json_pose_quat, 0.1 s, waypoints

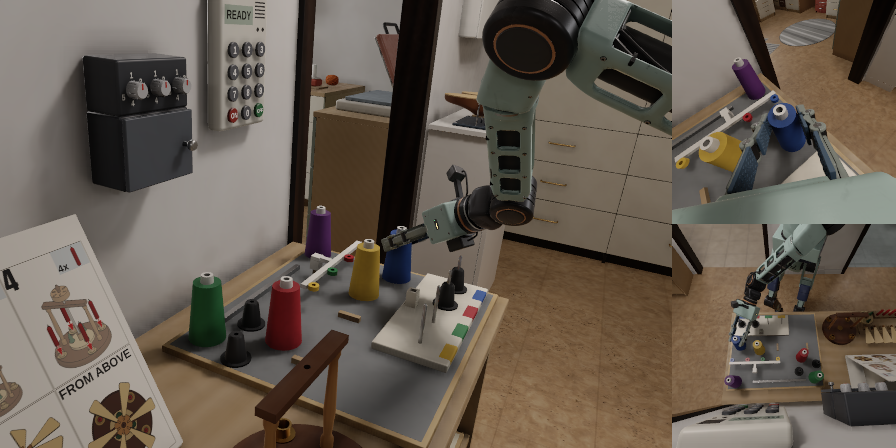R 659 -57 99, 82 -8 -56, -8 -100 1, 44. Base. Camera 4 717 499, 69 -63 -35, -65 -76 8
{"arm": {"position": [0.659, -0.057, 0.099], "rotation": [0.025, 0.884, -0.033, 0.466], "gripper": 0.044}, "base": [0.000, 0.000, 0.000]}

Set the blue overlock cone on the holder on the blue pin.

{"arm": {"position": [0.659, -0.057, 0.106], "rotation": [0.023, 0.884, -0.039, 0.465], "gripper": 0.035}}
